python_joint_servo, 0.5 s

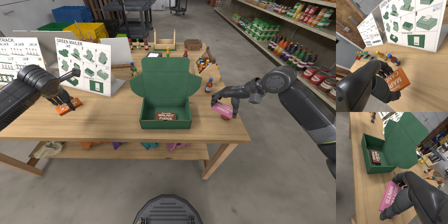R joints 50 55 -34 107 78 -78 -7, 473 -244 973, -1 1 -100, 70 71 0, 87, tips 15 -10 124, 21 91 125, 5 92 125, -13 94 122, -28 88 109. L joints 58 66 -48 100 42 -89 70, 511 464 966, 2 1 -100, -70 -72 -3, 51, tips 15 -12 124, 21 -78 125, 4 -78 125, -13 -78 121, -28 -73 109. Torso joints 292. Base. Head 0 46. Camera 92 1 1380, 67 0 -75, 0 -100 0
right.servo_j([0.872, 0.958, -0.590, 1.876, 1.363, -1.354, -0.129])
right.gripper.move(0.087)
right.move_thumb(0.015, -0.010, 0.124)
right.move_index(0.021, 0.091, 0.125)
right.move_middle(0.005, 0.092, 0.125)
right.move_ring(-0.013, 0.094, 0.122)
right.move_little(-0.028, 0.088, 0.109)
left.servo_j([1.013, 1.155, -0.834, 1.744, 0.734, -1.554, 1.218])
left.gripper.move(0.051)
left.move_thumb(0.015, -0.012, 0.124)
left.move_index(0.021, -0.078, 0.125)
left.move_middle(0.004, -0.078, 0.125)
left.move_ring(-0.013, -0.078, 0.121)
left.move_little(-0.028, -0.073, 0.109)
torso.move(0.292)
base.move(0.000, 0.000, 0.000)
head.move(0.000, 0.801)

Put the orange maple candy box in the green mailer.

right.servo_j([0.870, 0.958, -0.591, 1.876, 1.362, -1.352, -0.129])
right.gripper.move(0.072)
right.move_thumb(0.015, 0.005, 0.128)
right.move_index(0.020, 0.081, 0.126)
right.move_middle(0.004, 0.087, 0.125)
right.move_ring(-0.012, 0.093, 0.122)
right.move_little(-0.028, 0.089, 0.109)
left.servo_j([1.035, 1.044, -0.882, 1.965, 0.735, -1.561, 1.158])
left.gripper.move(0.036)
left.move_thumb(0.014, -0.031, 0.121)
left.move_index(0.020, -0.068, 0.124)
left.move_middle(0.004, -0.072, 0.124)
left.move_ring(-0.013, -0.077, 0.121)
